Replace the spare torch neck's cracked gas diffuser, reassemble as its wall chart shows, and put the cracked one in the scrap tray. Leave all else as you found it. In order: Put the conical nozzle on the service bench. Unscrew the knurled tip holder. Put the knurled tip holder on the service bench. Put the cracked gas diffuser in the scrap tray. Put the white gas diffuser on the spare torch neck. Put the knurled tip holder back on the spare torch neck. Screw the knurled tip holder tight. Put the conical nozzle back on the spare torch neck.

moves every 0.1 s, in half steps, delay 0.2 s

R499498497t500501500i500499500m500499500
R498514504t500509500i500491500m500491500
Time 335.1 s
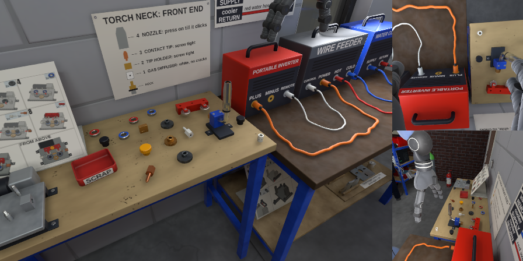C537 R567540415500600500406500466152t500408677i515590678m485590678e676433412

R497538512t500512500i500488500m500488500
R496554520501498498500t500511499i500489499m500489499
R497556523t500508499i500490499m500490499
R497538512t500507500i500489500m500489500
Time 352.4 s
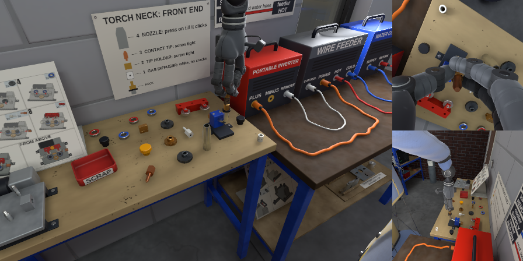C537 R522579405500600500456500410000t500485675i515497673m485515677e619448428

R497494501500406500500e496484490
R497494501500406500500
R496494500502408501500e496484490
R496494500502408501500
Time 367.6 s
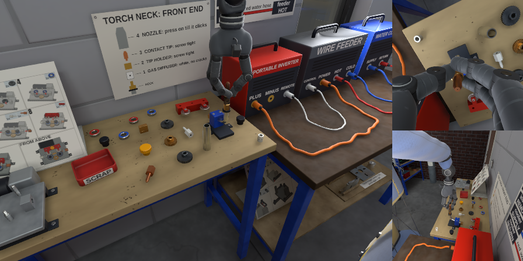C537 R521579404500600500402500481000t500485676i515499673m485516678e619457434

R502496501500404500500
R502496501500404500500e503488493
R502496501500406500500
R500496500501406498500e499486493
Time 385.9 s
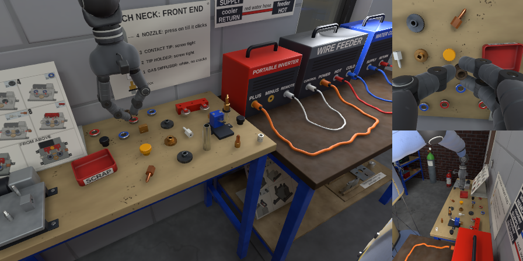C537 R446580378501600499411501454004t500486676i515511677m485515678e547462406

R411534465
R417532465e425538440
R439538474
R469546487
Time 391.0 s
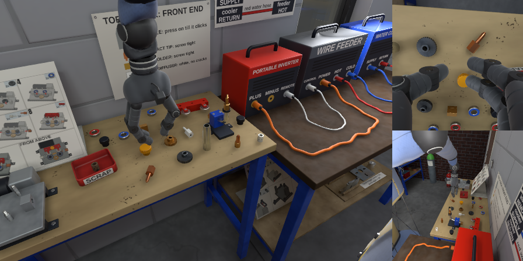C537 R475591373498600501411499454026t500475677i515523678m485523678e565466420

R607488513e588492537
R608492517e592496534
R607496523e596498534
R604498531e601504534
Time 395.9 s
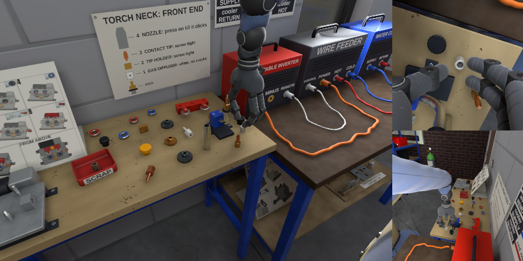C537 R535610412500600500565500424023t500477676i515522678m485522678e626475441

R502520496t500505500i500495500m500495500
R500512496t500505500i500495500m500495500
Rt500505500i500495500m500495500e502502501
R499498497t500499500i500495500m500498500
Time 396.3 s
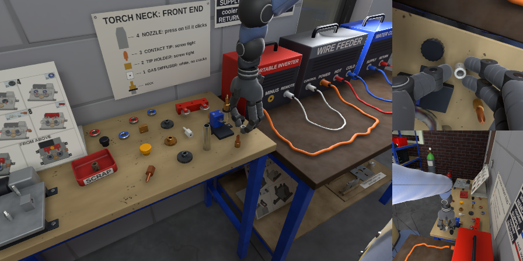C537 R536617412500600500565500424012t500482676i515517678m485517678e625479442

Rt500499500i500495500m500500499
Rt500504499i500499499m500497499
Rt500508497i500499498m500496498
Rt500506498i500499499m500497499
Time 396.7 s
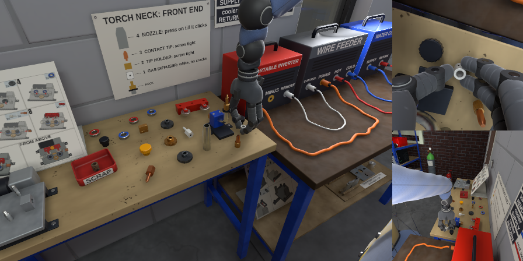C537 R536617412500600500565500424008t500483677i515513678m485514678e625478442

Ri500496499m500496499
Rt500504499i500495499m500495499
Ri500495498m500495498
Rt500505498m500495498
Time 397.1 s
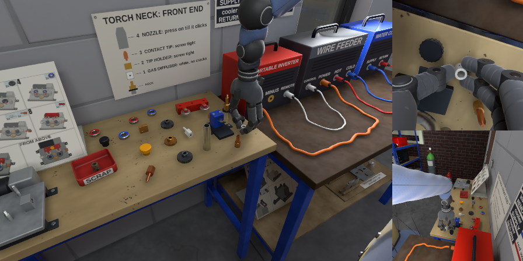C537 R536617412500600500565500424006t500486676i515514678m485514678e625478442

R501494498t500506498
R501478498
R500458496
R500436496
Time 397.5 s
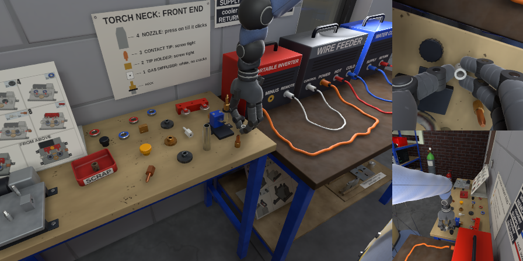C537 R536616412500600500565500424005t500485676i515513677m485513678e626477442

R499422497500504500500e523458486
R499418497500522500500e524456484
R497420497500542500500t500507497i500495498m500494498e524460484
R499424497500564500500t500508497i500494498e523470486
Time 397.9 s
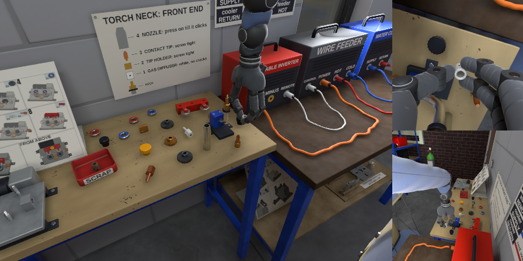C537 R536602412500600500562501422005t500485677i515513678m485513678e630468439

R498424499499582497500e522476490
R499424497499590497500e520476489
R497426497500590500500m500493498e518476488
R488428493500590500500e507476488
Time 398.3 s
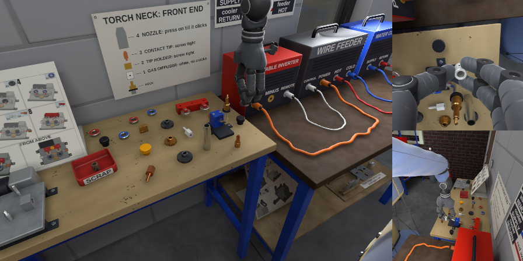C537 R536585412500600500514500401004t500486676i515513678m485513678e635461436

R475432487501590498500e487478490
R459450483501588498500e466486494
R446468479500586500500e452488495
R445484477500576500500e446470484
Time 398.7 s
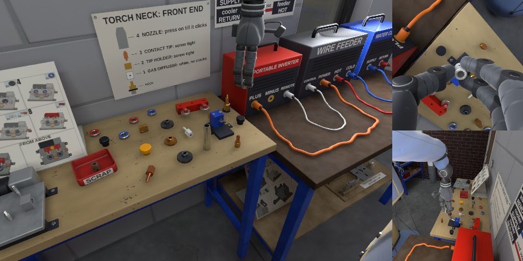C537 R532571410500600501448500414004t500486676i515513678m485513678e633456433

R454494481500562500500e453472482
R473496487500536500500
R492498492
R501498498499502502500
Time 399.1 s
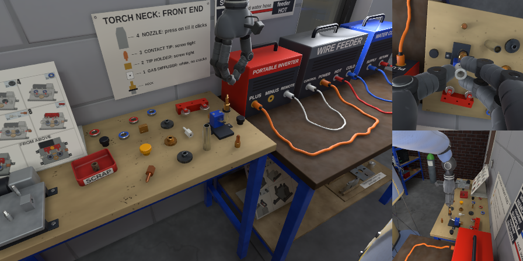C537 R521568406500600500412501452004t500486676i515513678m485513678e623450430

R501498498
hold
hold
hold
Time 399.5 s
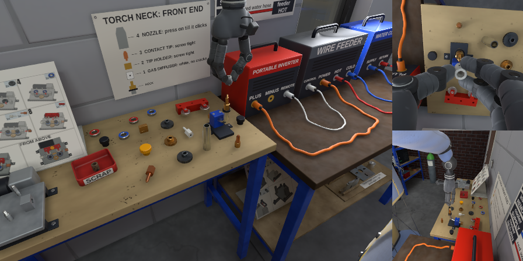C537 R521568406500600500411500454004t500486676i515513678m485513678e623451430

R499514497498500504500
R501530498497500507500
R501534498497500507500
R501528498
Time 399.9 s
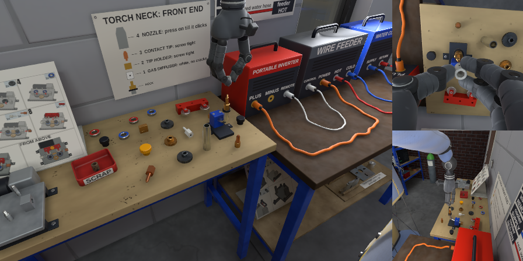C537 R521571406498600499411498454004t500486676i515513678m485513678e625454432

R499520497499500502500
R498512495e502510505
R500512496e500508504
R501514498e500512506
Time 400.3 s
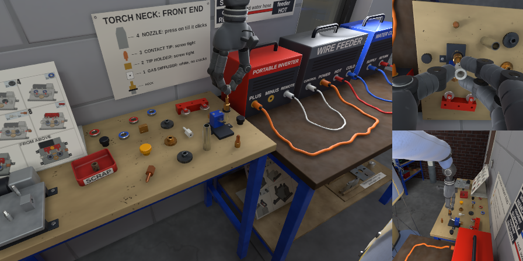C537 R521577406495600498411495454004t500486676i515513678m485513678e625458434

R501518498e499516508
R499520497e499516508
R500518496
R500514496
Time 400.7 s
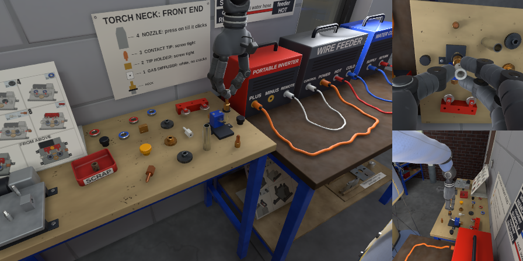C537 R521580406495600498411495454004t500486676i515513678m485513678e624460435

R497510497
R497508497m500493497
hold
R500500496
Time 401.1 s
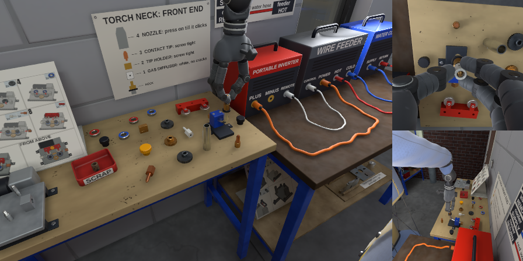C537 R521584406495600498411495454004t500486677i515513677m485512678e623462436

hold
hold
Rt500506498i500497499m500495498
Rt500502499i500499499m500498499
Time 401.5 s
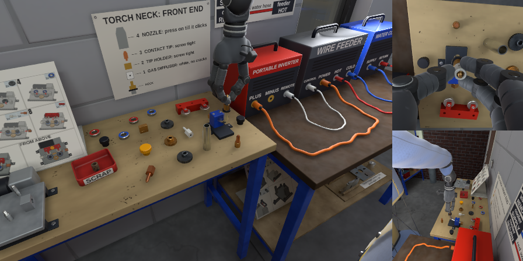C537 R521585406495600498411495454005t500485677i515513678m485512678e623462436

Rt500499500i500501500m500501500
Rt500498500i500502500m500502500
R499496497t500497500i500503500m500503500
Rt500496500i500505500m500505500
Rt500494499i500508500m500508500
Ri500506500
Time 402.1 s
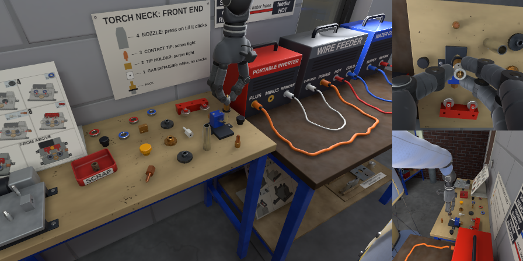C537 R521584406495600498411495454010t500482677i515515678m485515678e623462436

Rt500497500m500504500
hold
hold
R499494497
